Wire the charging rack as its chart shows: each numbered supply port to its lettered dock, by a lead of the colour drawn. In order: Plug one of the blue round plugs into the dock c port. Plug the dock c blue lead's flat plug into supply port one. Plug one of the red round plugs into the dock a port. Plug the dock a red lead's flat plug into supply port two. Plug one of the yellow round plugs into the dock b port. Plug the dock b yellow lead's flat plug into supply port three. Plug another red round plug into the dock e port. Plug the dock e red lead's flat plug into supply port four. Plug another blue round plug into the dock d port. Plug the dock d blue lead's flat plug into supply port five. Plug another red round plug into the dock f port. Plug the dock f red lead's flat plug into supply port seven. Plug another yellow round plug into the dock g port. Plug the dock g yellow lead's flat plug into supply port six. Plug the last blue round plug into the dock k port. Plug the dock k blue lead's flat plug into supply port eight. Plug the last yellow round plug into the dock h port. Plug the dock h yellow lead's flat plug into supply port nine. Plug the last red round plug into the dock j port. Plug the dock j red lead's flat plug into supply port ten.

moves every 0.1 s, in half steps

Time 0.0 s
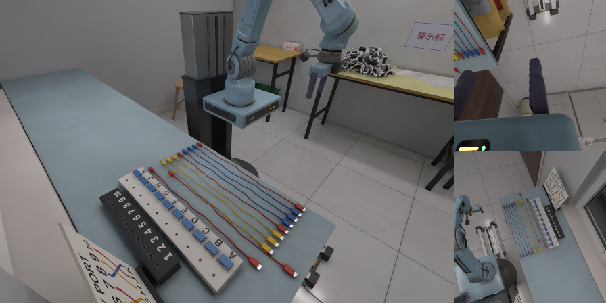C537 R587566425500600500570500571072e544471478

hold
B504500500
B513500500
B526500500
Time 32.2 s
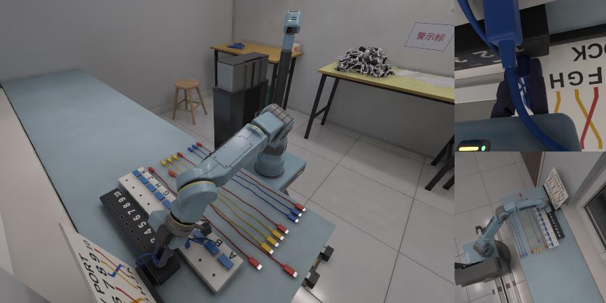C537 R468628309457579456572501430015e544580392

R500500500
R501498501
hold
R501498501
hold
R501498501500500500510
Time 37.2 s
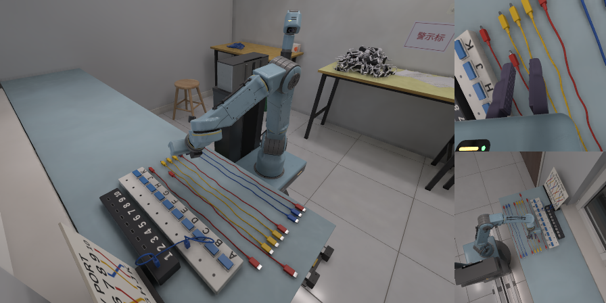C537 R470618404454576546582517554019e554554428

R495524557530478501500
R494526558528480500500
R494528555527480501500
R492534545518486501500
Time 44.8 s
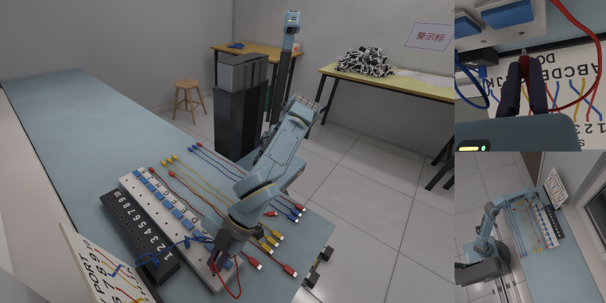C537 R501623304457579457572500430011e563572396

R501518501
R501520501
R501520501
R500520500
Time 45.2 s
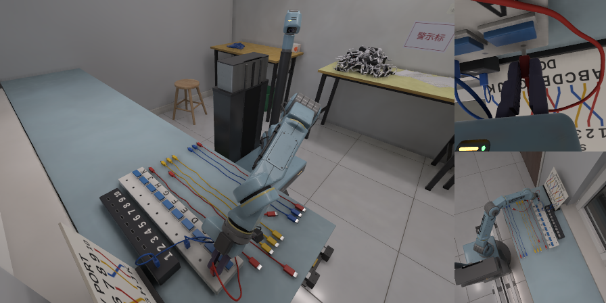C537 R501628304457579456572499430011e564573395

R500518500499500501500
R500522500
R499526499
R499524499
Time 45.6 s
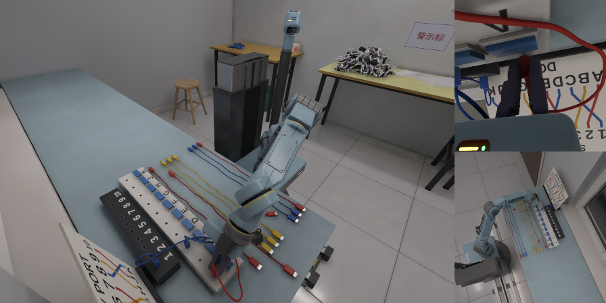C537 R501630304456577454572499430011e564573395

hold
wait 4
R500506500
R500498500
R500496500
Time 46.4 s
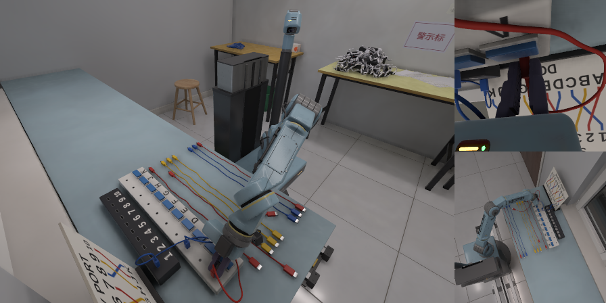C537 R501630304457578455572499430011e564573395

hold
hold
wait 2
R500496500500498500510
R500496500500498500508
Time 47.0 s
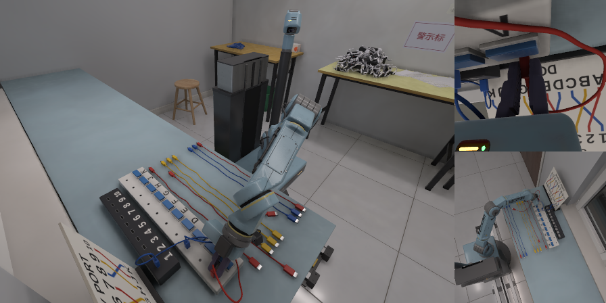C537 R501630304457579455572499431012e564573395

hold
hold
hold
R500502500
R503498503
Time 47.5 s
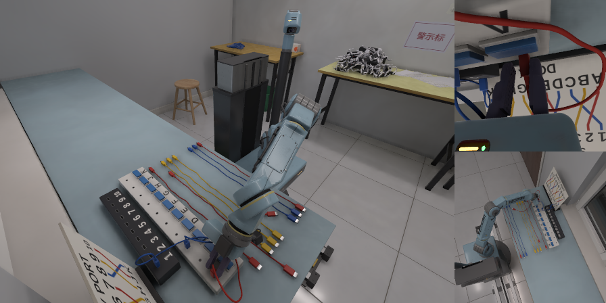C537 R501630304457578455572499431019e564573395

R507492507
R514476514
R524458524
R530448529500502497500
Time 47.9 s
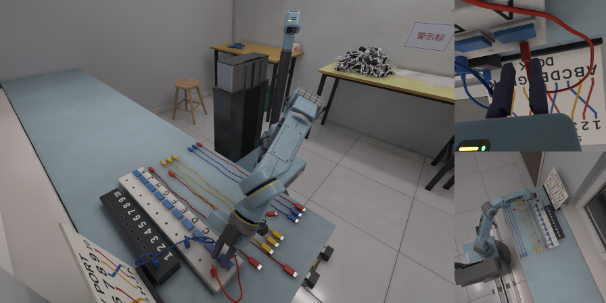C537 R505625307457578455572499431019e566569399

R530446529503506491500
R527456527504510484500
R523468522505514477500
R519474518507516470500
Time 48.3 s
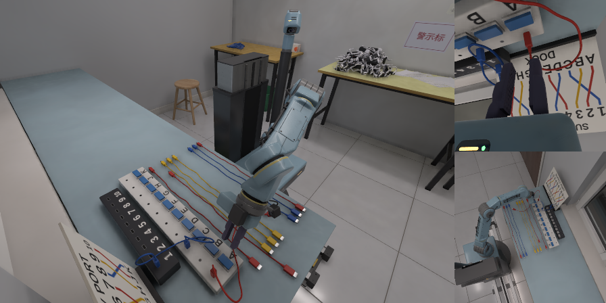C537 R511615313463584460566493426019e568565405

R520476517507516467500
R519474518507516467500
R520476517508516469500
R517480520508518469500
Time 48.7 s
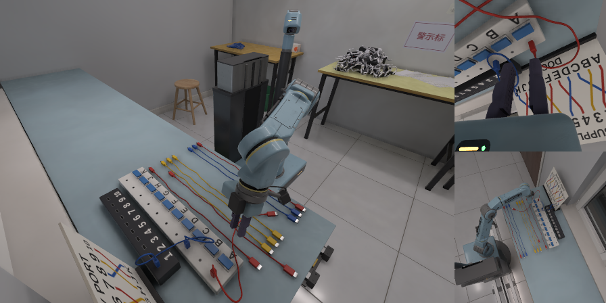C537 R516609318482593469552482416019e564565405

R516486524507518467500
R510492530507518467500
R509498534507516467500
R509502537507516467500
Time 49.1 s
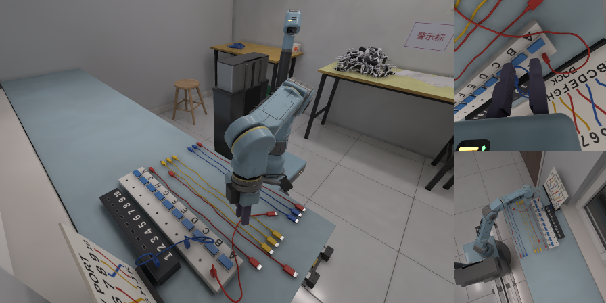C537 R518607324502597474535476410019e560564406

R509502537507518470500
R510506535508518469500
R509510534507516467500
R506514534507516467500
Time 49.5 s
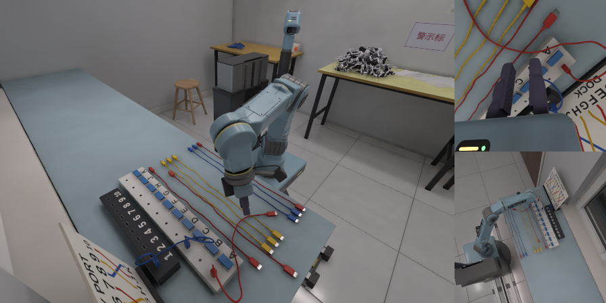C537 R520609332522595478516474405019e557563409

R507514532507518470500
R509514531508518469500
R509514531507516467500
R507516532507516467500
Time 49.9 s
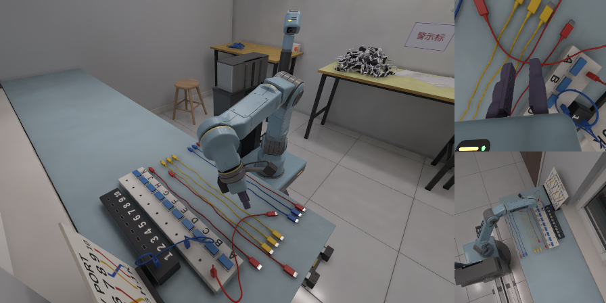C537 R522612339541589479498478403019e553561412

R509514534508516469500
R507514532508518469500
R507514530505518469500
R507514530505516469500
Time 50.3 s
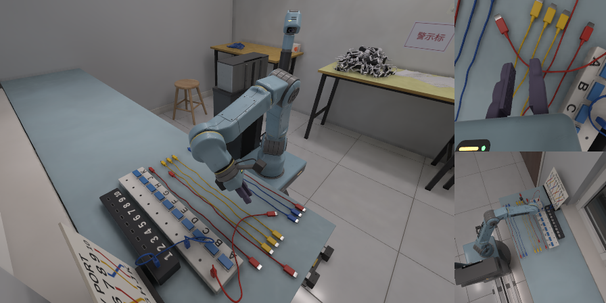C537 R524615346558578476480485403019e551560415

R506514531508516469500
R506514531508518469500
R507514530507518470500
R512520523505514474500
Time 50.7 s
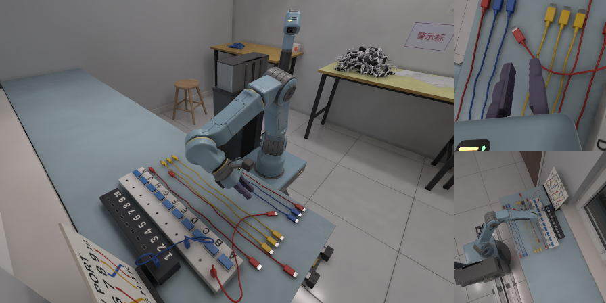C537 R525618352571564471465497406019e548560417

R513532513503508483500
R514534503501504493500
R513530498
R508520497
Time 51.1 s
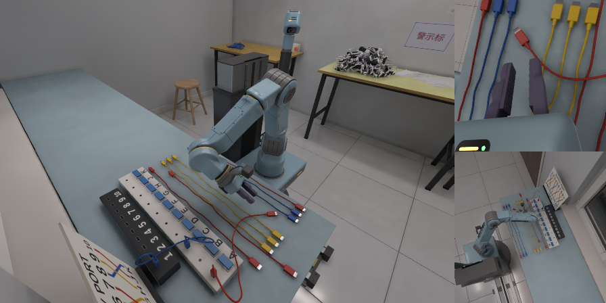C537 R528625353574560470462499407019e548560416

R501508499
R500502500
hold
hold
R504502499501494499500
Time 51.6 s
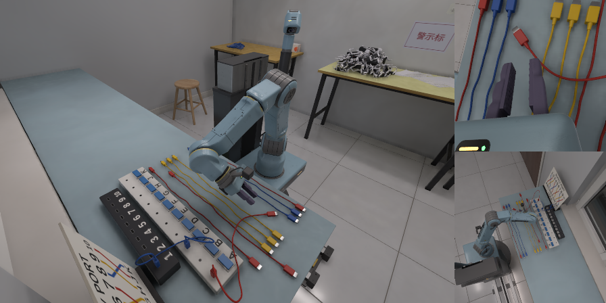C537 R529625353574561470463499407019e548561415

R507504496501486499500
R511508491499476499500
R517510489499468499500
R520512486501464499500
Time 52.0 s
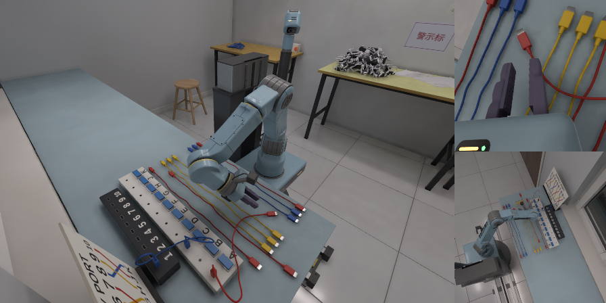C537 R532627351579560486482500402019e545564411

R518512487500464500500
R515516487500468500500
R514516489501472499500
R508514494500480500500
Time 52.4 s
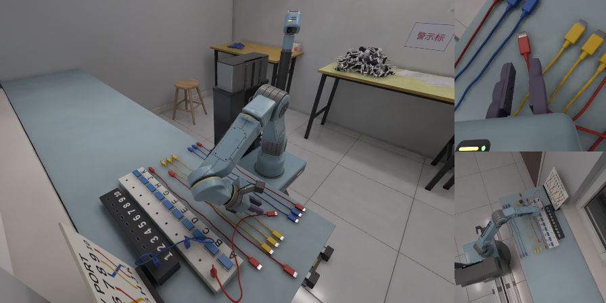C537 R535631348580560504505500400019e542569405

R504512499500490500500
hold
R501504499
hold
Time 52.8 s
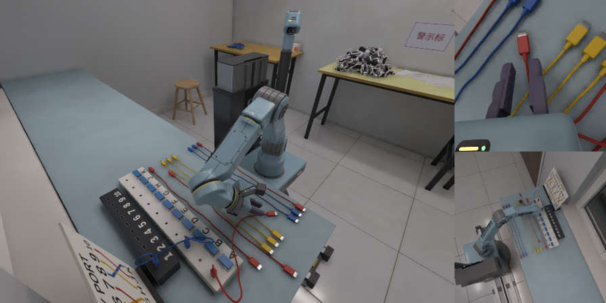C537 R535632348580560507508501400019e541570404

hold
R513504501
R528508503
R535512501497500500500
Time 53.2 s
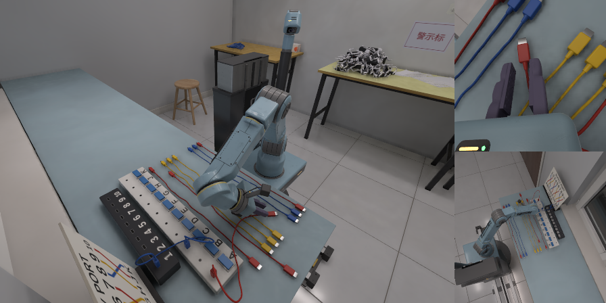C537 R539633348580560506508500400019e543569404

R531516503
R524516501
R513516501
R507516501
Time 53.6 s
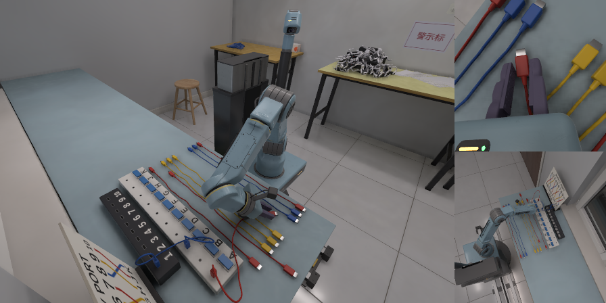C537 R543636349580560506508499400019e546569403

R506512500
R503506500
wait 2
R503506500501502501490
R503506500501502501490
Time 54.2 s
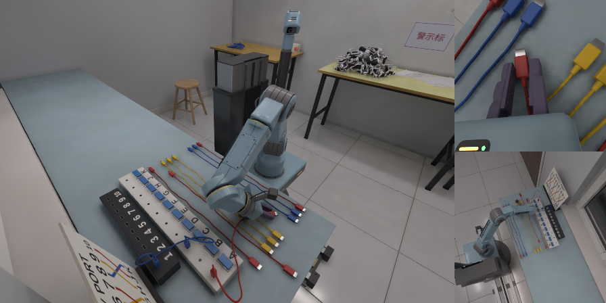C537 R544637349580560505507500400016e546569403

R503506500500500500482
hold
hold
hold
R503502500
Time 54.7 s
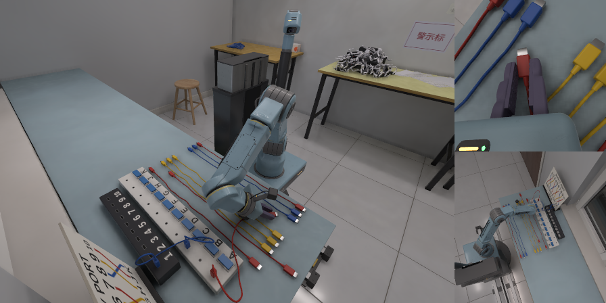C537 R544637349580560505507499400015e546569403

R503496500
R500482500500500503500
R493466496499498504500
R480456492494496511500
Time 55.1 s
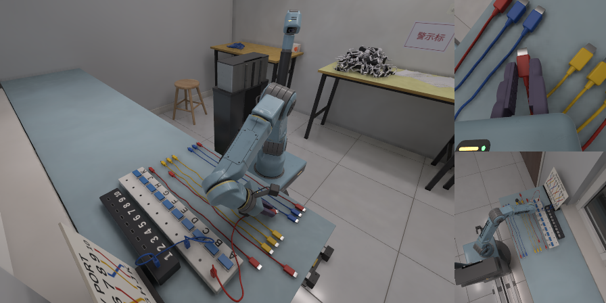C537 R543632348578562506508499400015e547568405

R466452486490492518500
R453448482488490524500
R446450478486488528500
R445448477486488531500
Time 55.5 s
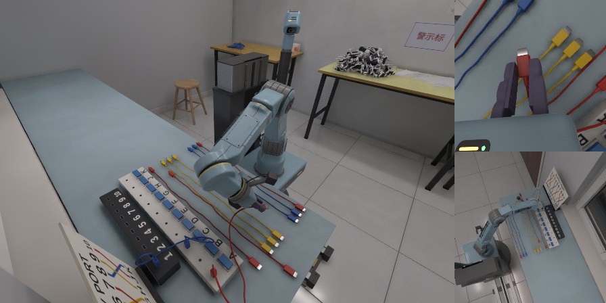C537 R532621344564577505517492402015e546566407

R445450477486488531500
R443450475485488530500
R442448477483488531500
R442450477485488533500
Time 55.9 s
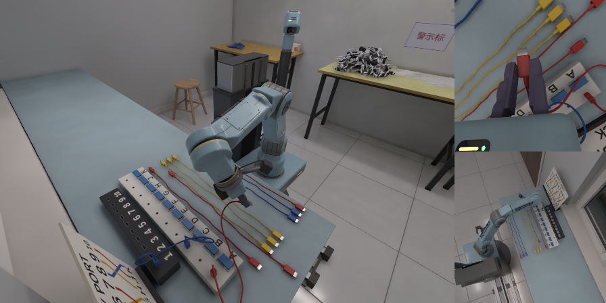C537 R521611340546589501527487405015e544567406

R439456474486488531500
R433468471486488531500
R429482470483488531500
R425494465483488531500
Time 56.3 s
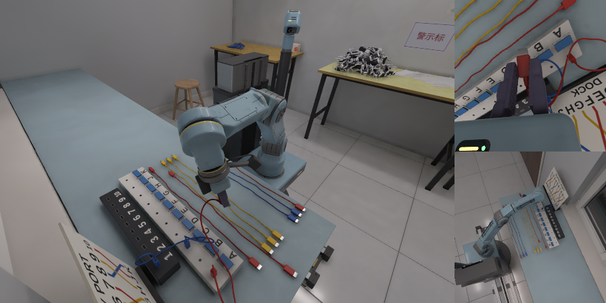C537 R505603333521597493541484410015e539572402

R420500464485488533500
R419502465485488533500
R419500465485488533500
R418502464485488533500
